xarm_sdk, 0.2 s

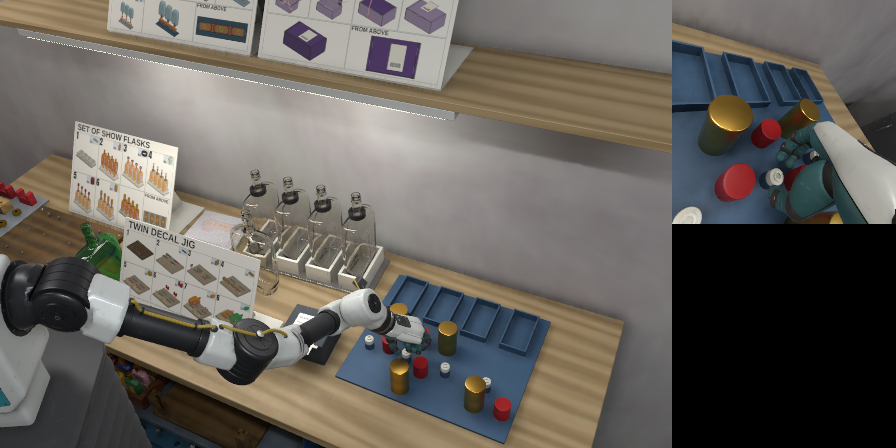R 251 -771 52, 0 1 -100, 19 -98 -1, 31, tips 15 26 123, 23 72 125, 6 72 125, -10 40 65, -21 39 59. Base. Camera -768 -671 1328, 76 3 -65, -3 -100 -8
arm.set_servo_cartesian([251.1, -771.3, 52.1, -179.5, -0.1, 10.8])
arm.set_gripper_position(272)
arm.move_thumb(15.2, 26.1, 123.5)
arm.move_index(23.4, 71.7, 125.3)
arm.move_middle(6.1, 71.8, 125.0)
arm.move_ring(-10.2, 40.1, 65.1)
arm.move_little(-21.4, 39.3, 58.7)
base.move(0.0, 0.0, 0.0)

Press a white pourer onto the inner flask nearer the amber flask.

arm.set_servo_cartesian([251.3, -771.2, 45.3, -179.8, -0.1, 10.8])
arm.move_thumb(15.3, 24.0, 123.9)
arm.move_index(23.4, 71.3, 125.9)
arm.move_middle(6.1, 70.5, 125.2)
arm.move_ring(-9.8, 40.1, 65.4)
arm.move_little(-21.4, 39.7, 59.1)
base.move(-0.2, -0.1, 0.0)
